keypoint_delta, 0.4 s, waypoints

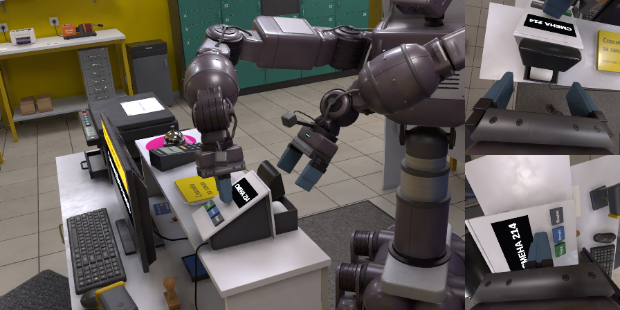R -55 486 965, 8 97 -24, -95 1 -30, 0. L 100 468 1010, -61 77 -19, -29 0 96, 94. Camera 585, -3 38 93, 100 8 0

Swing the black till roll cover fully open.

R499528499500500501500500501 L494505495501501500501501500
